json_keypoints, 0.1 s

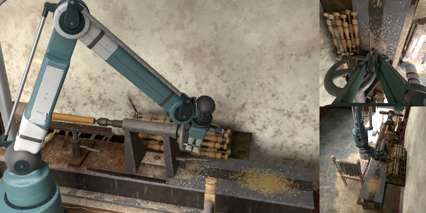R 754 93 186, -1 43 -90, -42 -82 -39, 14. Camera 246 -1465 1274, 19 86 -48, 97 -23 -1
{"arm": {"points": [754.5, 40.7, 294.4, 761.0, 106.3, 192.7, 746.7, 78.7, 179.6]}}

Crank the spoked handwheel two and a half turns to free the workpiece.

{"arm": {"points": [767.1, 63.6, 260.0, 769.9, 122.4, 154.9, 761.3, 105.9, 147.4]}}
